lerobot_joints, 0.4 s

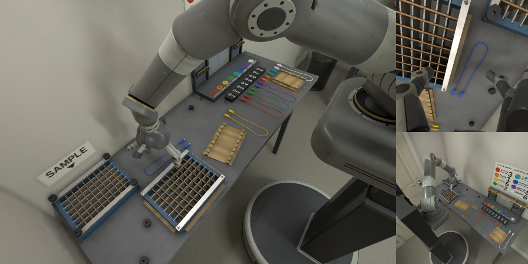R joints -48 57 -22 87 16 46 -8, 582 334 901, 3 0 -100, 98 18 3, 111, tips 0 -72 176, 30 125 157, 0 62 178, -30 125 157. Torso joints 883. Base. Camera 165 565 1556, 43 -47 -77, -79 -61 -7
{"j1.pos": -48.5, "j2.pos": 56.9, "j3.pos": -22.3, "j4.pos": 87.3, "j5.pos": 15.9, "j6.pos": 46.5, "j7.pos": -8.4, "grip.pos": 73, "thumb_x.pos": 0.0, "thumb_y.pos": -72.1, "thumb_z.pos": 176.3, "index_x.pos": 30.3, "index_y.pos": 124.8, "index_z.pos": 157.0, "middle_x.pos": 0.0, "middle_y.pos": 61.9, "middle_z.pos": 178.2, "ring_x.pos": -30.3, "ring_y.pos": 124.6, "ring_z.pos": 157.1, "t1.pos": 883.2, "forward.pos": 0.0, "left.pos": 0.0, "turn_left.pos": 0.0}

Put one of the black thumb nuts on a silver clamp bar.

{"j1.pos": -40.0, "j2.pos": 58.5, "j3.pos": -17.3, "j4.pos": 81.7, "j5.pos": 9.5, "j6.pos": 48.6, "j7.pos": -29.1, "grip.pos": 53, "thumb_x.pos": 0.0, "thumb_y.pos": -58.7, "thumb_z.pos": 176.2, "index_x.pos": 30.3, "index_y.pos": 124.0, "index_z.pos": 156.9, "middle_x.pos": 0.0, "middle_y.pos": 42.4, "middle_z.pos": 178.1, "ring_x.pos": -30.3, "ring_y.pos": 124.6, "ring_z.pos": 157.2, "t1.pos": 884.3, "forward.pos": -0.1, "left.pos": 0.0, "turn_left.pos": 0.0}
